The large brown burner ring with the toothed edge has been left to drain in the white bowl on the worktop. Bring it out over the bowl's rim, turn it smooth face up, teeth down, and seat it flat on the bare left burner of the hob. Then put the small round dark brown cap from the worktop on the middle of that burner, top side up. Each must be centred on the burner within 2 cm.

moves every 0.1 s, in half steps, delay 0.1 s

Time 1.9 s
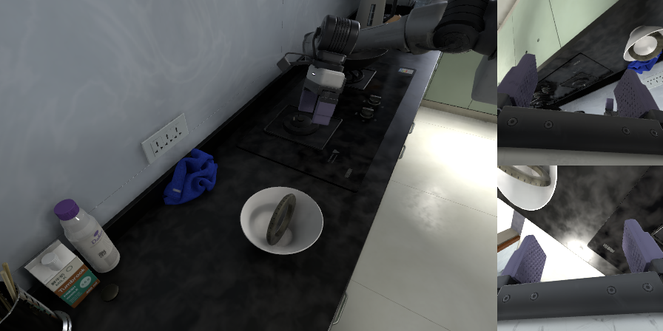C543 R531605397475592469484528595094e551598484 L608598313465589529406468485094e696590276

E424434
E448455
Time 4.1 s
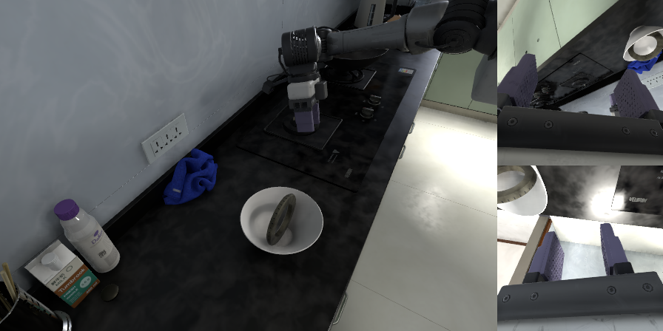C543 R529610392517593467544523587046e547595480 L608598313465589529406468485094e696590276

R495504489503522471500
R494504488505522470500
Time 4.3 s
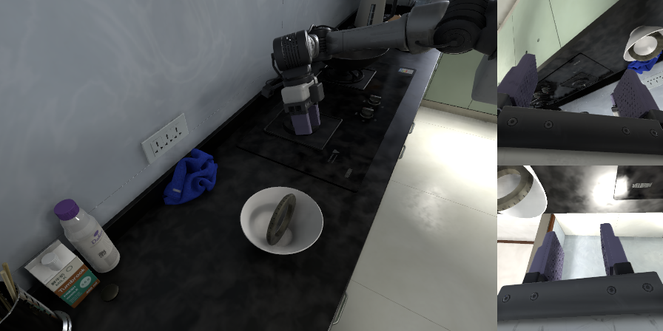C543 R529611391524591466554516583046e545594479 L608598313465589529406468485094e696590276

R494504488505522470500
R492502488505522470500
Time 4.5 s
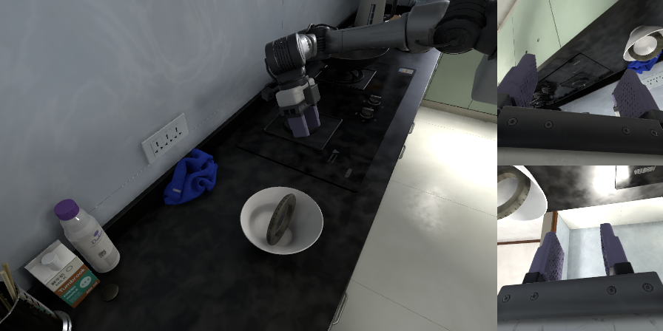C543 R528611390532588465562508578046e544592478 L608598313465589529406468485094e696590276

R491502487508520471500
R490504485508520471500e484466490
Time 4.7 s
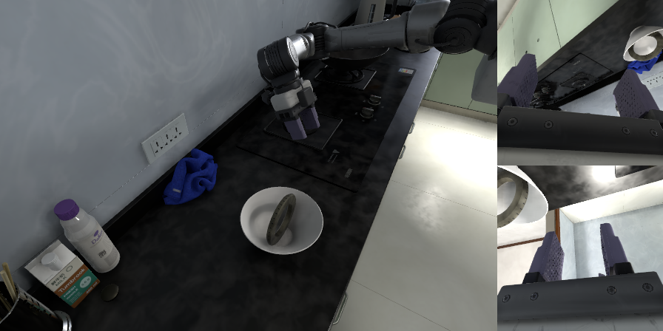C543 R527611388538585464569500573046e543591477 L608598313465589529406468485094e696590276

R490504485508520471500
R490504485510520470500
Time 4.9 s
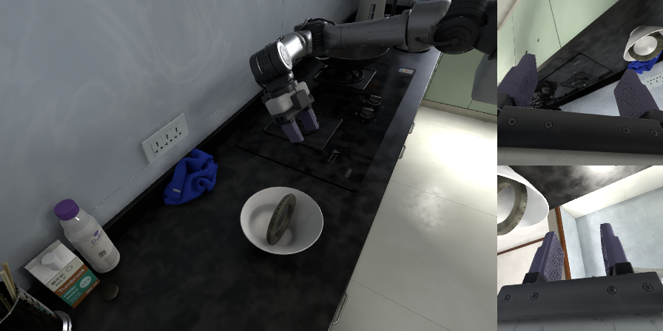C543 R526612387545582464573490567046e541587476 L608598313465589529406468485094e696590276

R489504483510520470500
R487504484510520470500e483472480
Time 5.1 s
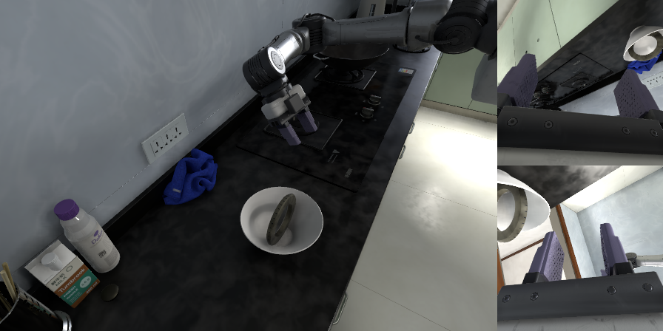C543 R525612385551577463576479561046e539583475 L608598313465589529406468485094e696590276

R486504482511520469500e488504477
R486506482511520469500
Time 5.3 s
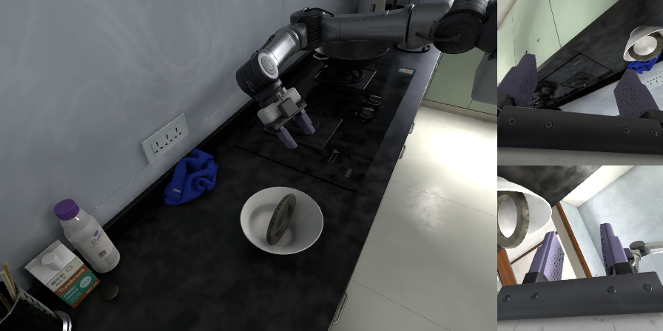C543 R524613383557573462578468554046e537579473 L608598313465589529406468485094e696590276

R487508480511518469500
R487510480513516469500
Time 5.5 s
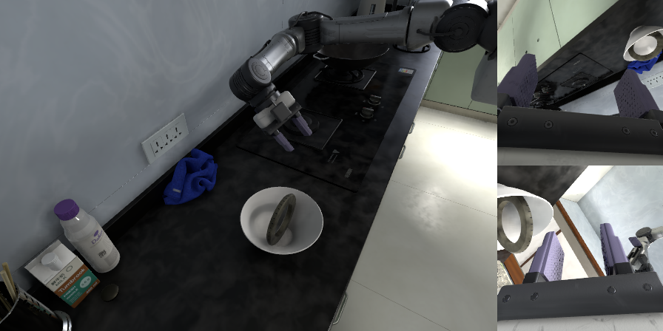C543 R522613382562568460577457547046e536582470 L608598313465589529406468485094e696590276

R486508478514516470500
R484510477514516470500
